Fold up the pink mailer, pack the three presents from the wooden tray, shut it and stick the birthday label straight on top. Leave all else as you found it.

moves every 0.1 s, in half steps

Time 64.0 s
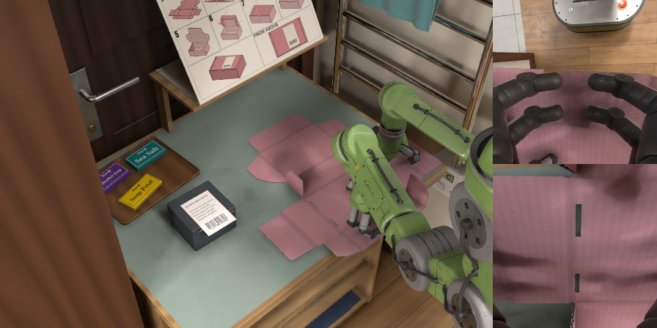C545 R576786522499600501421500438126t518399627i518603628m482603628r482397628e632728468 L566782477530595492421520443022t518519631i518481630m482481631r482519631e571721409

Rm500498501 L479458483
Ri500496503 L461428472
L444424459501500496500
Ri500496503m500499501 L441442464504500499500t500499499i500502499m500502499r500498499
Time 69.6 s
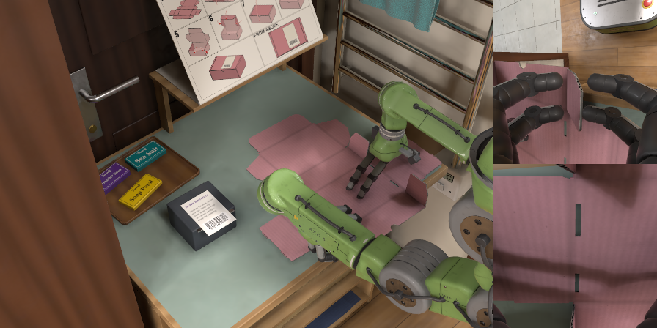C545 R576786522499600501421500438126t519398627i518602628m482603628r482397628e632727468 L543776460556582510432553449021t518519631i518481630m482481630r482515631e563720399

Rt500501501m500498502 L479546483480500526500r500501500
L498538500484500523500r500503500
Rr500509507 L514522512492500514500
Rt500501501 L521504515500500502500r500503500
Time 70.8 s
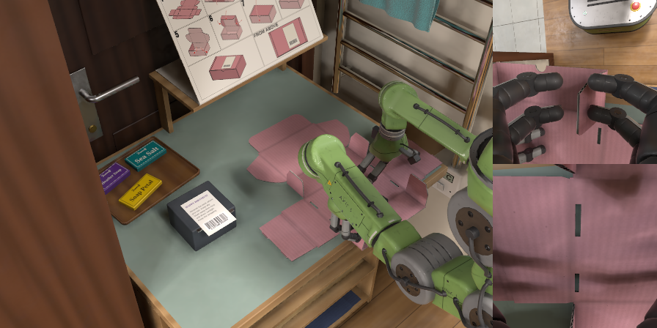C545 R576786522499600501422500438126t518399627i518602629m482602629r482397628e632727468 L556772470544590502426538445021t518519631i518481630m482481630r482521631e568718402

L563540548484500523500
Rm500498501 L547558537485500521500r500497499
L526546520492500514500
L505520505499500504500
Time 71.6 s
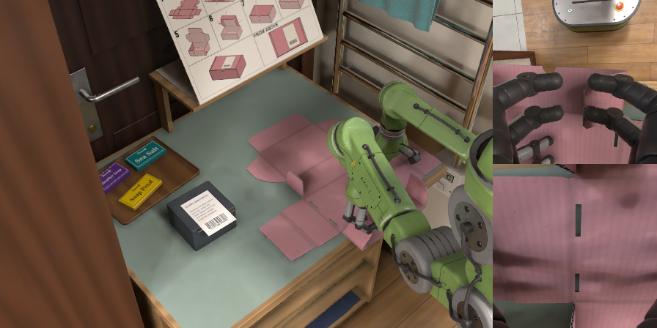C545 R576786522499600501421500438126t518399627i518602628m482603628r482398629e632727468 L563773475530595493421521442021t518519631i518481630m482481630r482518630e571718407

hold
Lr500501500
Ri500495504 L498500498r500501500
L481482485500500498500
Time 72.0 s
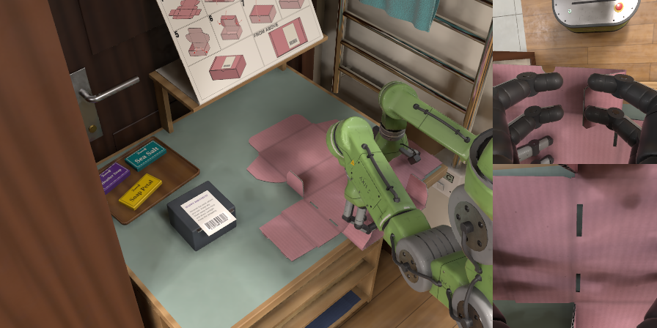C545 R576786522499600501421500438126t518399627i518604628m482603628r482398629e632727468 L562773474531595493421521442021t518519631i518481630m482481630r482518630e571718407

Rm500497502r500508506 L453452465503500495500t500499500
Ri500494504 L446452469505500503500i500501500m500501500r500499500
L458480493505498517500
Ri500495504 L471500511502498526500
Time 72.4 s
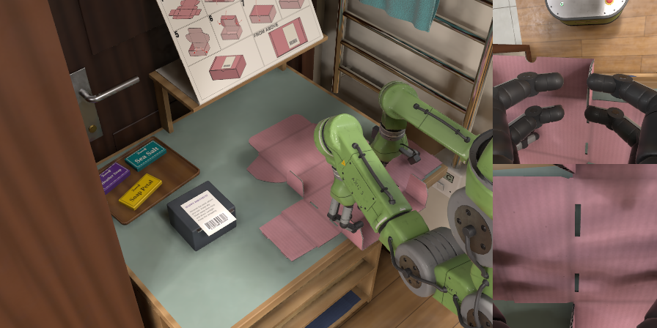C545 R576786522499600501421500438126t518399627i518602629m482602629r482398628e632727468 L553766470524597497421518442020t518518630i518482630m482482630r482518630e570715404

R505522495 L474506517503498530500
L474506515503498532500
L474506515505498532500
L482504511504498524500
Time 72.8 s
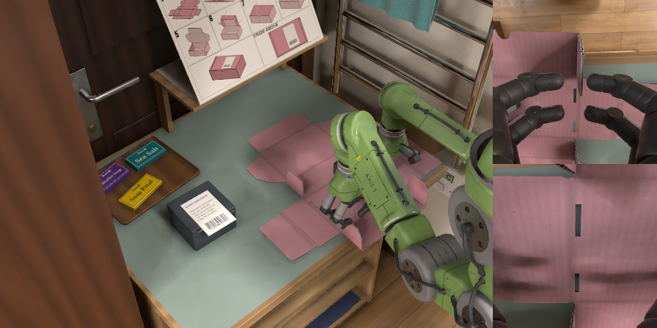C545 R576786522499600501422500438126t519399627i518602628m482602629r482398628e632727468 L546767474502600500419502441019t518518630i518482630m482482630r482518630e572720404

L491502506
Rm500499501
hold
hold
L500512500
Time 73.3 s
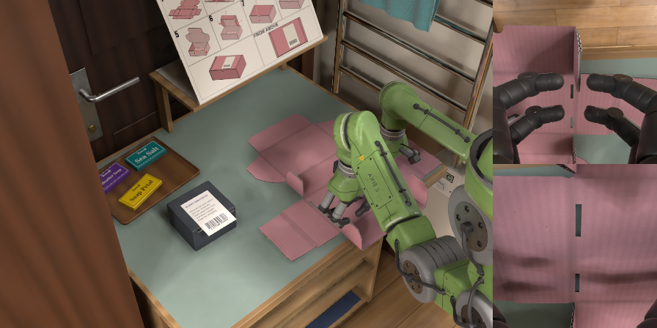C545 R576786522499600501421500438126t519399627i518603628m482603628r482398628e632727468 L546767474500600500419500441019t518518630i518482630m482482630r482518630e572721404

Rt499501501 L502532500
L500536500i500501500m500501500r500499500
L500528500t500497498i500505498m500505498r500496498
L500516500t500498500i500502500m500502500r500498500
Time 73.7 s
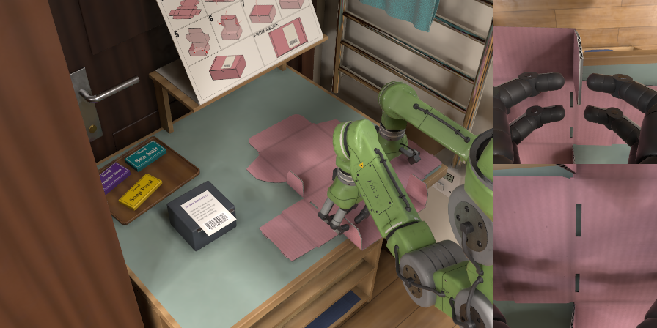C545 R576786522499600501421500438126t518399627i518603628m482603628r482398628e632727468 L546774474500600500419500441018t518517630i518483630m482483630r482517630e572723403

Lt500498499i500503499m500503499r500497499
Rt500502501 Lt500496498i500506497m500506497r500493497
Lt500500501i500501500m500501500r500499500
Lt500498500i500503499m500503499r500497499
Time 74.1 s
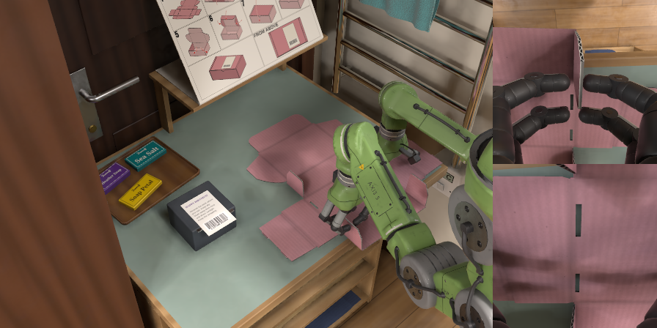C545 R576786522499600501421500438126t518399627i518603628m482603628r482398628e632727468 L546774474500600500419500441009t518514629i518488628m482488628r482511628e572724403

Rm500497502 Lt500500502i500499503m500500503r500501503
Rt500501501 Lt500496501i500503502m500503502r500498502
Lt500496501r500497502
Lt500495500i500504500m500505500r500496500
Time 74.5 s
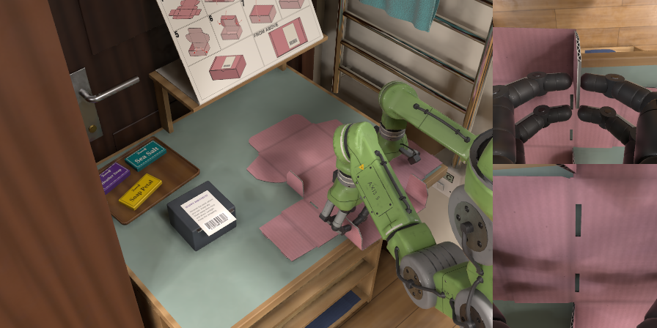C545 R576786522499600501421500438126t518399627i518603628m482602629r482398628e632727468 L546774474500600500419500441005t518511631i518490631m482490631r482510631e572724403

Ri500494505 Lt500495500i500505500m500505500r500495500
L500500502t500496500i500505500m500505500r500495500
Rt501501501 Lt500501500i500501500m500501500r500499500
Lt500498498i500505497m500504497r500496497
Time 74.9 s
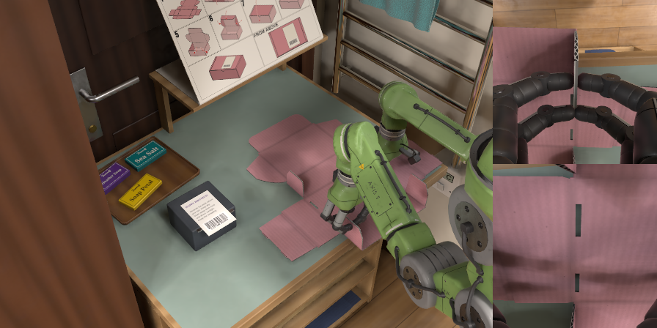C545 R576786522499600501421500438126t518399627i518603628m482602629r482398628e632727468 L546774474500600500419500441000t518508631i518492631m482493631r482507631e572724403

Lt500495495i500509493m500509493r500492493
Rt500501501m500498501 Lt500492494i500511492m500511492r500489492
Lt500493495r500490494
Lt500492496i500511494m500511494r500489494
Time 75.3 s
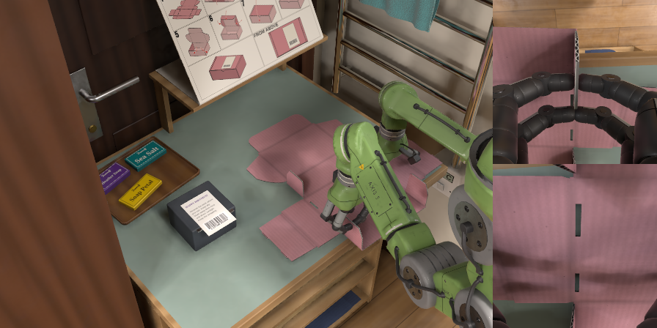C545 R576786522499600501422500438126t519399627i518603628m482602629r482398628e632727468 L546774474500600500419500441000t518508630i518493630m482495629r482506629e572724403

Rm500499501
L497498505t500493496
L492494510i500512493
L487494517
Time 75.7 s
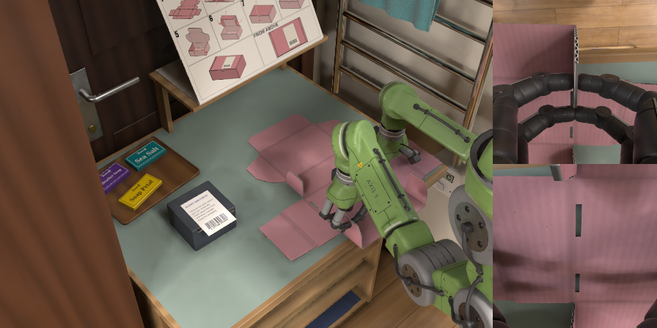C545 R576786522499600501421500438126t519399627i518603628m482603628r482398628e632727468 L545774475500600500420500441000t518507630i518493630m482495630r482506630e572723404

L484494523
Ri500493505 L479496530
L474500537
L472506539
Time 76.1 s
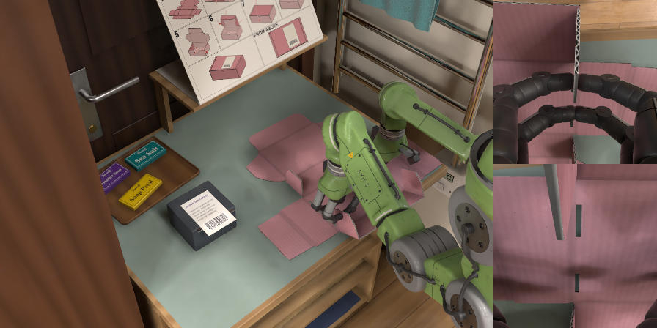C545 R576786522499600501421500439126t519399627i518602628m482603628r482398629e632727468 L541773480500600500419500441000t518507630i518493630m482495630r482506630e569722410

L472516539
Rt499501501 L476524535
L479530530
Rm500498502 L484534523
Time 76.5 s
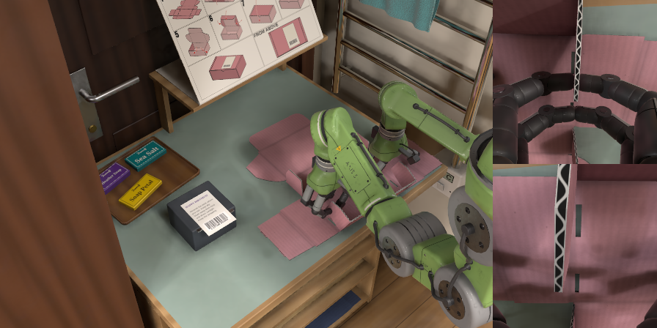C545 R576786522499600501421500439126t518399627i518602629m482603628r482398628e632727468 L536777487500600499419500441000t518507629i518493630m482495630r482506630e565721417

L487534518
L492532512
Rm500497502 L495526507t500494497i500511493r500490494
Rt500502501 L498518502t500497499i500506497m500505497r500495497
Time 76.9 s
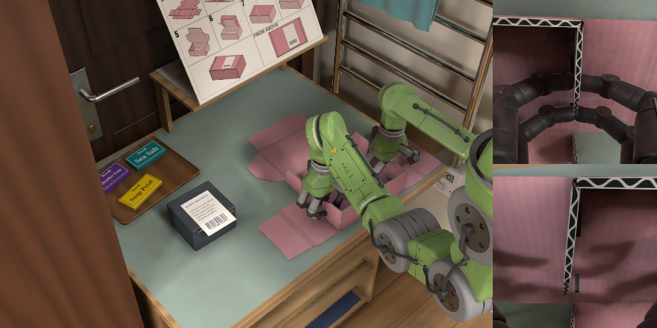C545 R576786522499600501421500439126t518399627i518602629m482603628r482398628e632727468 L534782490500600500419500441000t518507629i518493630m482495630r482506630e564722420

L500512502t500501500i500501500m500501500r500499500
Li500499500m500499500r500501500
Lt500502500i500498501m500498500r500502500
Lt500502500i500497500m500498499r500502499
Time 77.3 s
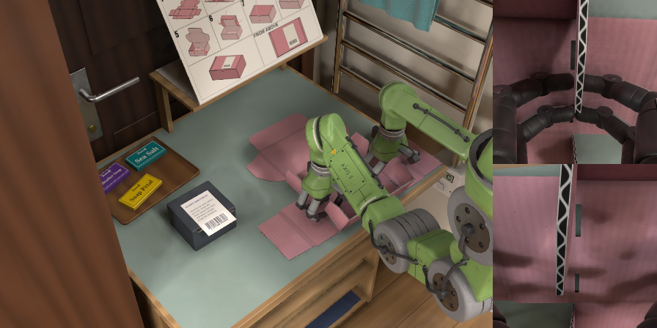C545 R576786522499600501421500439126t518399627i518602629m482602629r482398628e632727468 L533783491500600500419500441001t518509629i518492630m482493630r482508630e564722420

Ri500494504 L502498500t500504500i500496500m500495500r500504500
Rm500498501 L502470500t500509501i500491500m500490500r500509500
Ri500495504 L500434500t500507501r500509501
Rt500501501r500508507 L489426516m500493501
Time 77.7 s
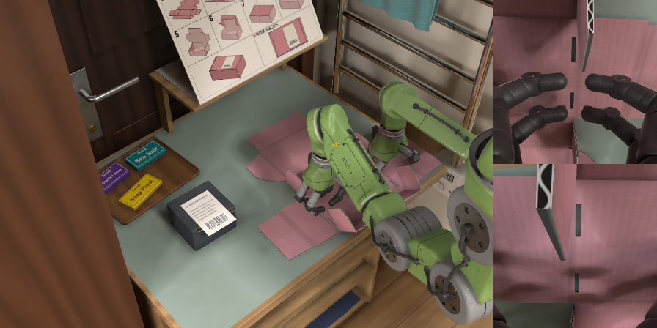C545 R576786522499600501421500439126t518399627i518602629m482602629r482398628e632727468 L533774491500600501419500441017t518517630i518484630m482484630r482516630e564720420

Rm500499501 L472440539
L458464560
Rr500509507 L447486570
Rm500499501 L444498575
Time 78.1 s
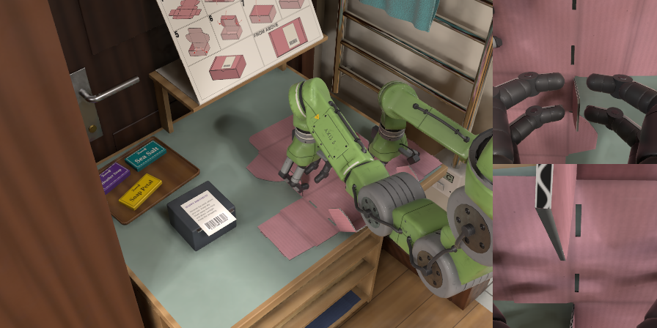C545 R576786522499600501421500439126t518399627i518602628m482602628r482397628e632727468 L524768504501600499419500441019t518518630i518483630m482482631r482518630e557711432

L446500576
Rt500501501r500509507 L453502567
L462500551
L477500530
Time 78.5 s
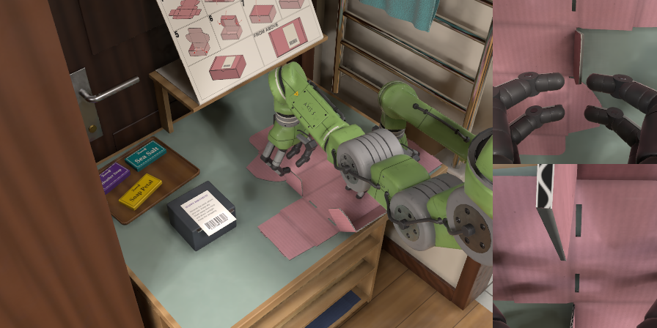C545 R576786522499600501421500439126t518399627i518603628m482603628r482397628e632727468 L515769516501600499420500441019t518518630i518483630m482482631r482518630e548698447

Rr500510507
Rm500498502
hold
hold
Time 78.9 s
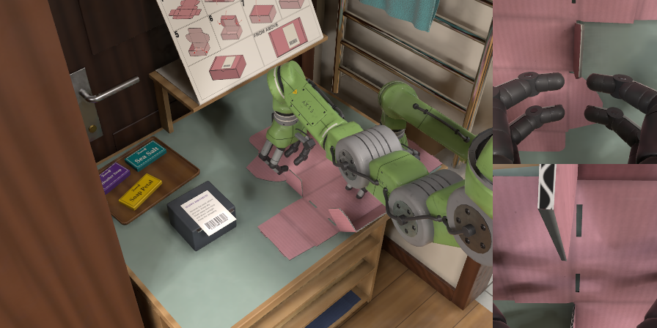C545 R576786522499600501421500439126t518399627i518603628m482603628r482398629e632727468 L514769517500600500420500441019t518518630i518483630m482482631r482518630e548697449

Ri500494505m500497502 L500506502507500505500
L499514504516500511500
L500518502523502516500
Rr500508506 L500518502525502518500t500498500m500501500
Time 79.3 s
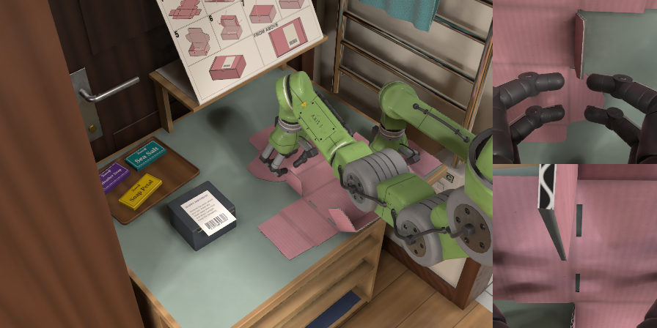C545 R576786522499600501421500439126t518399627i518603628m482602628r482398629e632727468 L513771518491599513419500441019t518518630i518483630m482482631r482518630e551706442

L500522502519502515500i500501500m500502499r500499500
Ri500493505 L500526502t500495498i500506498m500506497r500494498
Rt500501500 L500520500t500498500i500502500m500503500r500497500
Ri500493505 L500510500t500496501i500504501m500504501r500496501
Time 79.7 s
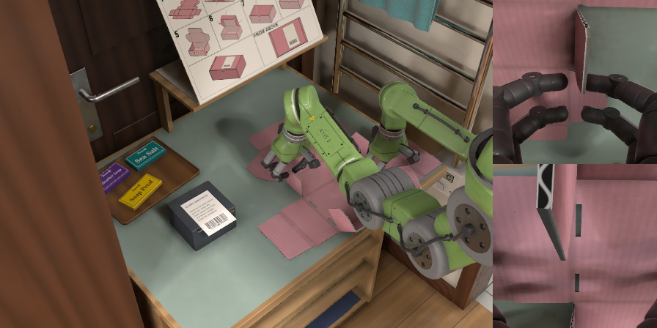C545 R576786522499600501421500439126t519399627i518602629m482602629r482398628e632727468 L513775518487597518419500442012t518514630i518486630m482486630r482514630e554713437

Li500503501m500503501r500496501
Lt500497500i500504500m500504500
Ri500494505 Lt500496500i500505500m500505500r500495500
Rt500499500 Lt500496500i500505500m500505500r500495500
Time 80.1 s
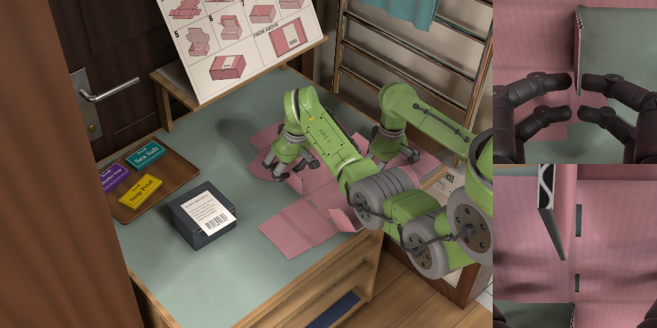C545 R576786522499600501421500439126t519400627i518602629m482602629r482398628e632727468 L513776518487597518419500442005t518511631i518489630m482490630r482511631e554713437

Lt500496500i500505500m500505500r500495500
Lt500496500i500505500m500505500r500495500
Lt500496497i500507496m500506496r500493496
Lt500490492i500516489m500515489r500485489
L502496498t500485487i500523480m500522481r500478480
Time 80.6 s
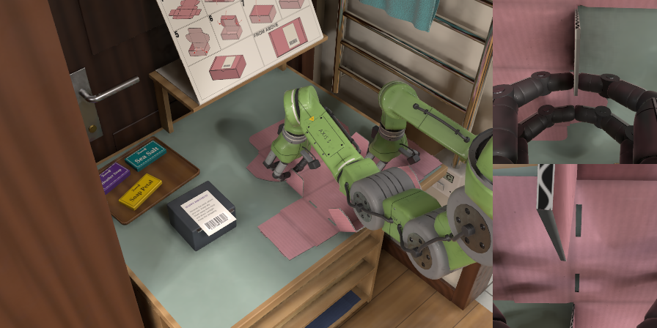C545 R576786522499600501421500439126t519398627i518603628m482602629r482398628e632727468 L513776518487597518419500442000t518507630i518493630m482495630r482506630e554713437

L505490495r500478482
Rt500501500 L508484490t500484488i500524481m500522483r500477482
L511482484r500477483
L513480482
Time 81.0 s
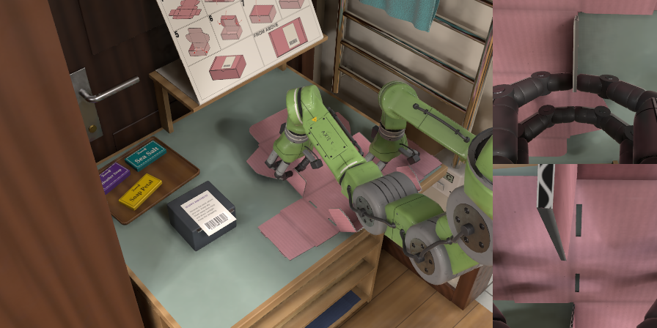C545 R576786522499600501421500439126t519399627i518603628m482602629r482398628e632727468 L515773516487597519419500442000t518506630i518493631m482495629r482505629e556714435

L517480479t501485488i500525480
L520480476
Ri500493506m500498501 L522482474
Ri500492506 L522488474
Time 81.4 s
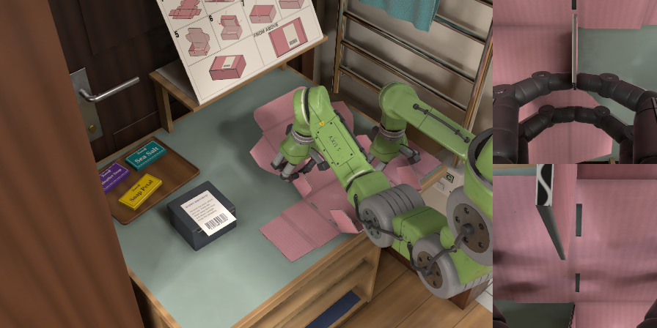C545 R576786521499600501422500438126t519399627i518603628m482602629r482398629e632727468 L518770511486597519419500442000t519506630i518493631m482495629r482505629e559717430

L522492474
Rm500499501 L524496472505500503500
Re500502500 L523498470512500508500e530542448
Rt500499500r500508506 L525504469519500515500
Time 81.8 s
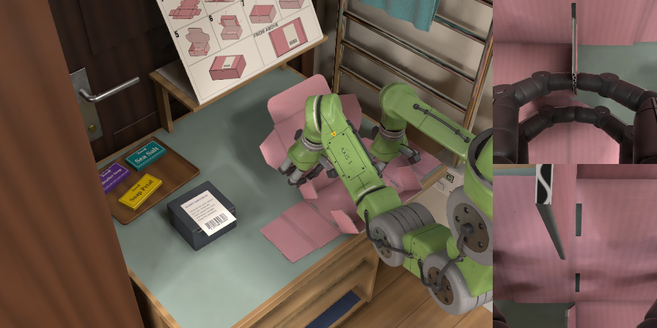C545 R576786521499600501422500437126t519399627i518602628m482603628r482398629e632727468 L522768506483596524419500441000t519506630i518493631m482495629r482505629e563723421

L525508469525500518500
L525512471526502520500t499485489i500525478m500523483
L524516472526502520500
L518518477521500515500
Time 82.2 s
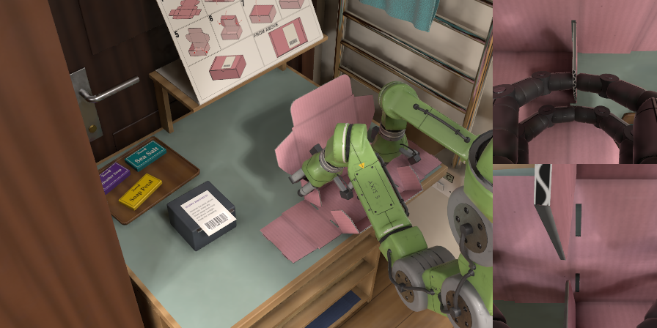C545 R576786521499600501422500437126t519398627i518602628m482603628r482398628e632727468 L526768500470585542419500441000t518506630i518493631m482495629r482505629e572732404

L515520483512500510500
R505502495498504498500 L510520490505502505500
R507472493498506498500t500501500 L507524495
R505442491498508498500 L504526499
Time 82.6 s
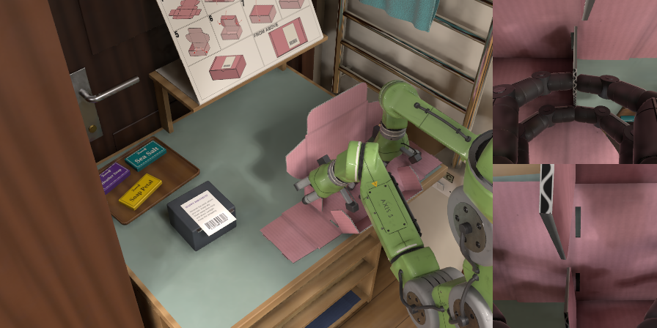C545 R577784520500600500421500439126t518399627i518597632m482602629r482403632e633726467 L528770498466581548419501442000t517507630i518493631m482495629r482505630e575735397

R501424494500508500500i500501499m500500499r500499499 L504530497498500500500
R512412486500528500500i500506496m500501499r500494496e505474495 L502528498
R530398473498564498500i500506495r500493495
R536416473496580501500 Lt501484489i500524481
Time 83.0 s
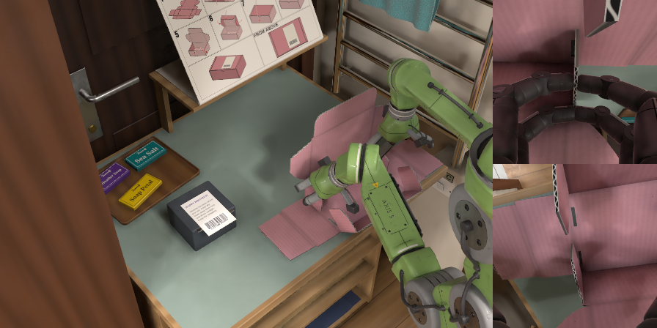C545 R580765517499600501408500460126t518400627i518600630m482601629r482400630e635720465 L528771498466581548419501442000t517507629i518493630m482495629r482505630e575735397

R533460482492576501500i500502498
R529490491490572502500r500499499
R527498491490570502500
R527498491492568503500
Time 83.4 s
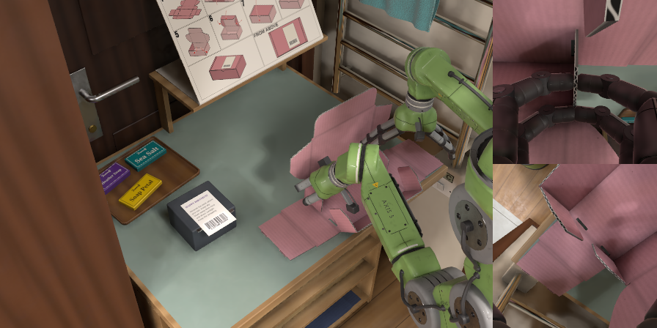C545 R586760514497600497400497507126t518400627i518601629m482602629r482398629e640715462 L528771498466581548419500442000t518507630i518493630m482495629r482505630e575735397

R527500491492566503500
R522512496487566506500
R515532506481562509500
R513544514478558512500e512514508
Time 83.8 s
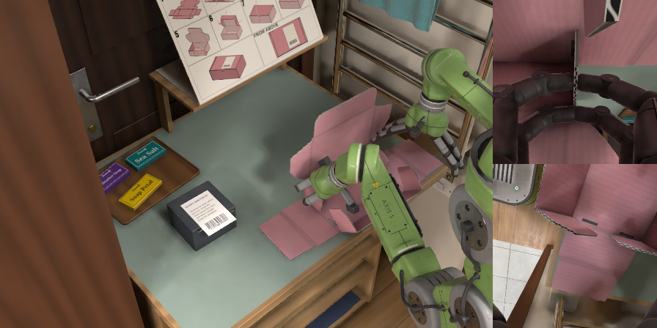C545 R591763513488599491420496560126t518400627i518601629m482602629r482398629e645714460 L528771498466581548419500442000t518507630i518493630m482495629r482505630e575735397

R511550516476558514500e514520508 Le502508498
R506558511470546525500
R496572501463524543500
R488568492463516555500
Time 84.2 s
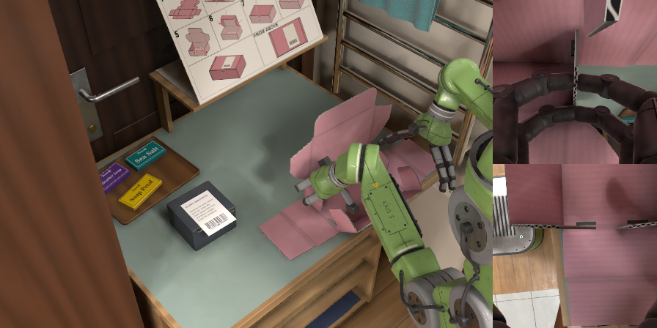C545 R591775515465590475443501582126t518400627i518601629m482602629r482398628e648719462 L528771498466581548419500442000t518507630i518493630m482495629r482505630e575735397

R480544491469518554500
R483522493478516538500
R491508497493508517500
R498502498
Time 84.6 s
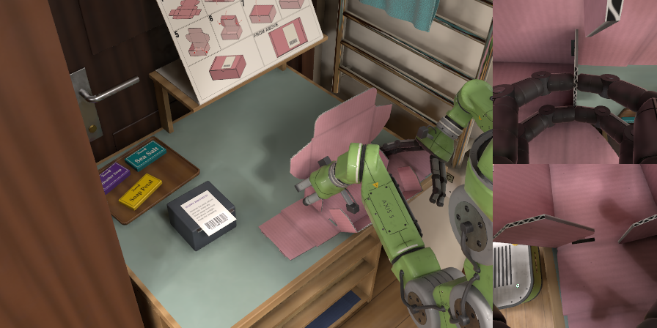C545 R588781513440572466452501588126t518400627i518601629m482602629r482398628e651723463 L528771498466581548419500442000t518507630i518493630m482495629r482505630e575735397

hold
hold
R491502493495504507500
R479504483491508516500
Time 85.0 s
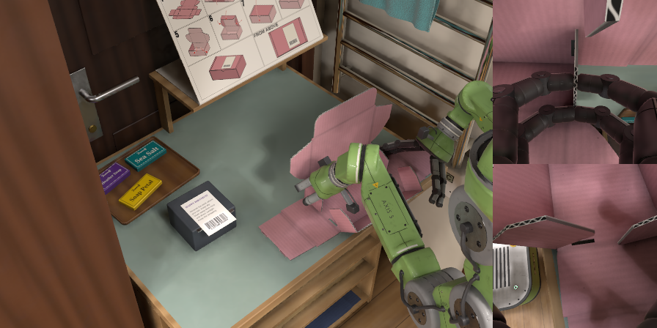C545 R587781513437570467453500588126t518400627i518601629m482602629r482398628e651723462 L528771498466581548419500442000t518507630i518493630m482495629r482505630e575735397

R474504488491508518500
R475500506493506515500
R477494520494502511500
R478484526494500511500
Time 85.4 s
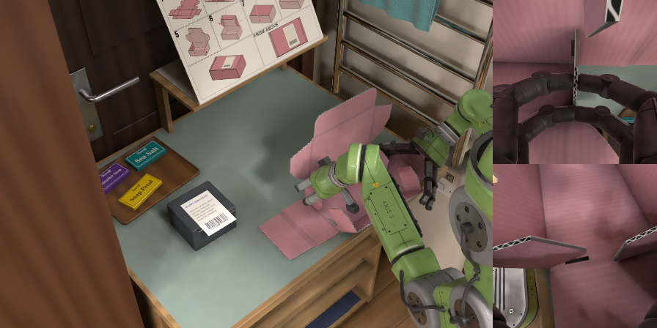C545 R582781512429562466457500590126t518400627i518601629m482602629r482398628e650724464 L528771498466581548419500442000t518507630i518493630m482495629r482505630e575735397

R476480526494498513500
R476482526494496513500
R472488517494488511500
R470496501495478509500t500500501i500499501m500499501r500501501
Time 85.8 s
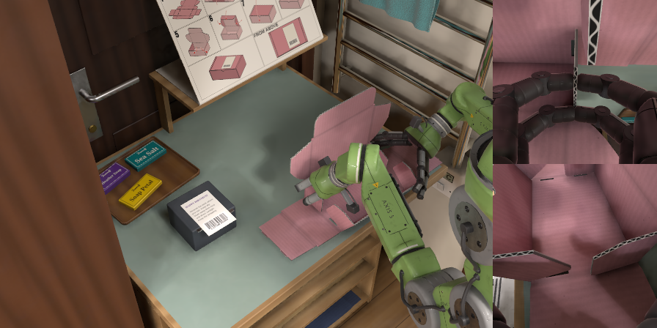C545 R576777518425552460453500588126t519399627i518601629m482602629r482398628e647723473 L528771498466581548419500442000t518507630i518493630m482495629r482505630e575735397

R477500494497478507500t500501501i500494504m500494504r500506504
R486500492498484502500t500500501
R495500493502492500500t499501501m500495503
R501498492i500494503m500495502r500505502
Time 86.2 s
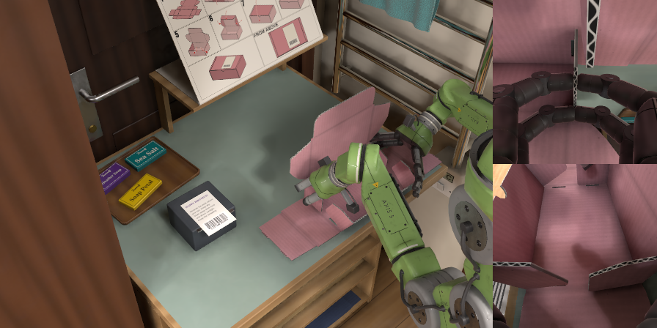C545 R574776516429549450443501582126t519398627i518597632m482597632r482403632e644721480 L528771498466581548419500442000t518507630i518493630m482495629r482505630e575735397

R503498493i500494503m500495502r500505502
R505498493502498500500i500501500m500495503r500505503
R507498493i500503499m500494504r500506504
R507496495r500505504
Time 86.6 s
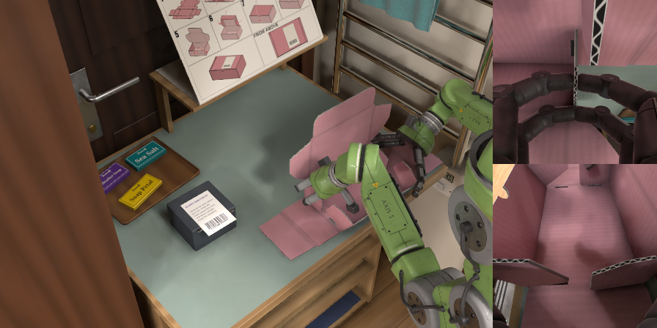C545 R575776516429549450443501582126t518398627i518596632m482591635r482408635e644721478 L528771498466581548419501442000t518507630i518493630m482495629r482505630e575735397

R504496501m500496503r500505504
R501500506i500499500m500501499r500504503
R497504509i500500499r500505504
R498504511i500501499r500505504
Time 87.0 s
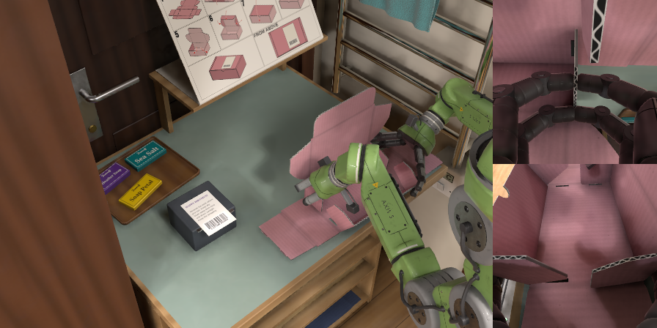C545 R575776516430550449442501581126t518398627i518597632m482589637r482415640e644721479 L528771498466581548419501442000t518507630i518493630m482495629r482505630e575735397

R497504509t500501500r500505503
R495506509m500502499r500507504 L499524494
R495506507t500505503i500493505m500495503r500509504
Rt500510507i500481510m500483508r500521507
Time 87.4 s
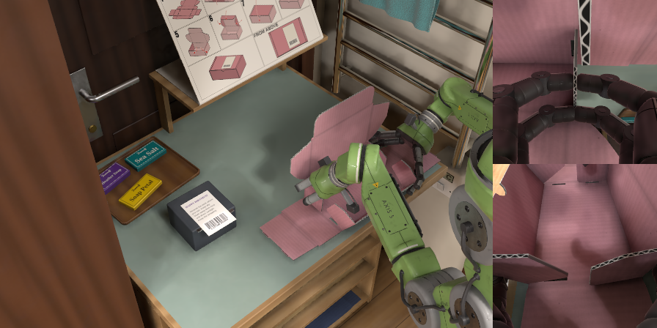C545 R575777518430550449442501581126t519399627i518597632m482590636r482419643e644721482 L528771499466581548419501441000t518507630i518493630m482495629r482505630e575735397

Rt499517511i500471514m500471511r500532508
Rt499517510i500474511m500473509r500530507
Rt499513508i500481508m500475508r500527506
Rt500506503i500481507m500477507r500526505
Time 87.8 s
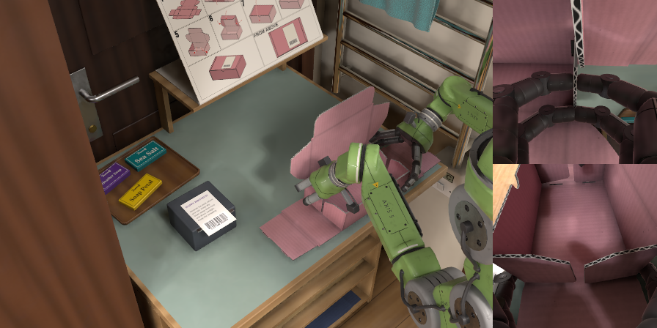C545 R575777519429550450443501582126t518415637i518580641m482579641r482431646e644720482 L528771499466581548419500441000t518507630i518493630m482495629r482505629e575735397

Rt500503502
Lt500486491i500521485m500520486r500480486
L501518496t500494497i500510495m500509495r500491495
Rt500501500 L501516496t500501500i500501500m500501500r500499500
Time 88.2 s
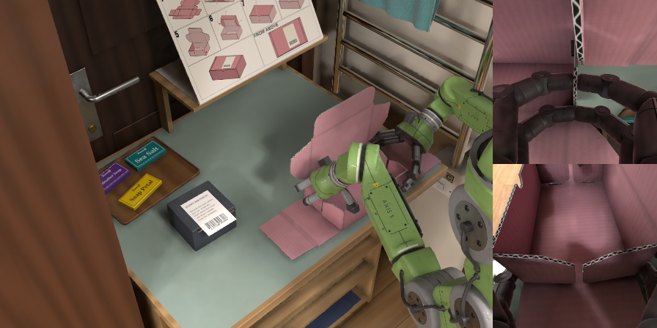C545 R575777519429549450443501582126t518419639i518577642m482577642r482430646e644721482 L528771498466581548419500442000t518507630i518493630m482495629r482505630e575735397

Li500499500m500499500r500501500
Lt500502500i500498500m500498500r500502500
R500498498500500500500 L500498498500500500500t500502500i500497500m500498500r500502500
Lt500505500i500495500m500496500r500506502
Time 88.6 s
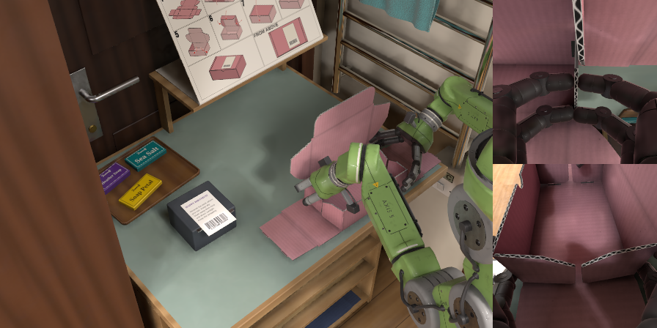C545 R575776520428549450444501583126t518420639i518575643m482576643r482430646e644721482 L528771498466581548419500442002t518510630i518491630m482492630r482506629e575735397

R499500496 Lt500511500i500490500m500490500r500513501
Rm500481505 Lt500509501m500490501r500511501
Lt500505501m500492501
hold
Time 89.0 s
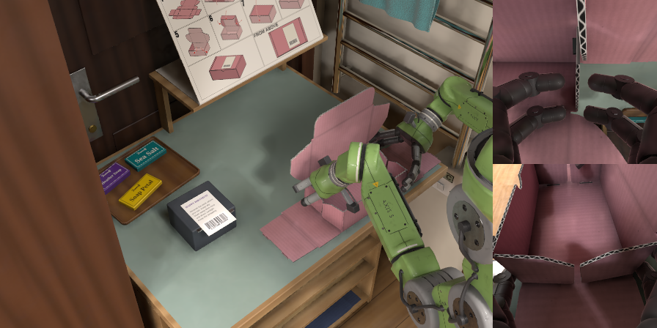C545 R574776519428549450443501582126t518420639i518574643m482575643r482429646e644721482 L528771499466581548419500442020t518519630i518483630m482484630r482517630e575735397

R501502496502498500500 L500502498
R505504493504496499500
R505506491
hold
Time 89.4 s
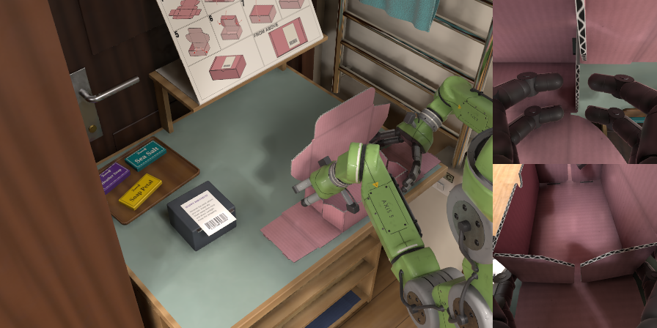C545 R575776519429550450443500582126t518420639i518574643m482575643r482429646e644721481 L528771498466581548419500442022t518519631i518481630m482481630r482519630e575735397

L503492493t500505499i500495500m500494500r500505500
R503506493502496500500 L506482489t500506500i500494500m500492500r500506500
L511472484m500492500
L517466479i500497500m500497500
